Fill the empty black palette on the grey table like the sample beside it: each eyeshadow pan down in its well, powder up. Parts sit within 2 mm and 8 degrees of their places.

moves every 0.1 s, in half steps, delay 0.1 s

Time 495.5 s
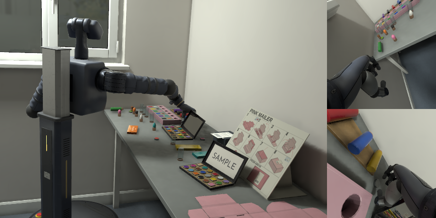C515 R557667799515589456597497526021t516521607i517572607m507543574r490541566l479539559e515598737 L383651832501600505418503444022t516479606i517428608m506457574r491460566l479461559e316654779

hold
R499514502t501505499i501495500
R500528503
R499524502i500495500
R500512500t500502500i500495500
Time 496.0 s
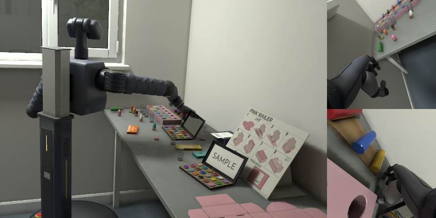C515 R557670799515589456597497526015t517525606i518568607m507543574r490541566l479539559e514600738 L383651832501600505418503444022t516479606i517428608m506457574r491460566l479461559e316654779

Ri500495500
Rt500502500i500498500
Rt500499500m500500499r500500499
Rm500500498r500500498l500500499
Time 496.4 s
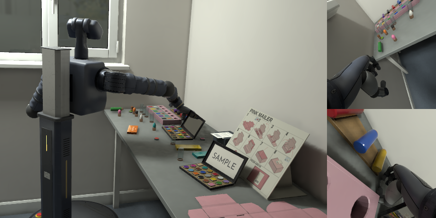C515 R556671799515589457597497526013t517526606i517565608m507543574r490541566l479539559e513601738 L383650832501600505418503444022t516479606i517428608m506457574r491460566l479461559e316654779

Rr500500497l500500498
Rt500502500i500498500m500500498l500500498
R500500500
R500490500
R503476503
